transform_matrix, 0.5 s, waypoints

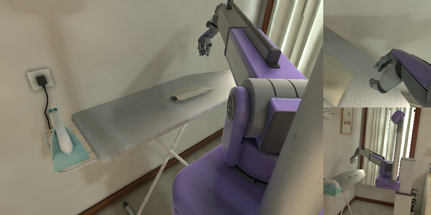R 677 -499 1058, -19 8 -98, 98 -4 -19, 30, tips 15 25 122, 21 70 123, 4 70 123, -13 70 120, -28 72 108. Camera -68 368 1386, 68 -51 -52, -61 -79 -2
matrix: 0.054 0.981 -0.185 0.677 0.996 -0.040 0.079 -0.499 0.070 -0.189 -0.979 1.058; gripper: 0.030; thumb: 0.015 0.025 0.122; index: 0.021 0.070 0.123; middle: 0.004 0.070 0.123; ring: -0.013 0.070 0.120; little: -0.028 0.072 0.108

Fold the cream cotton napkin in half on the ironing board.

done
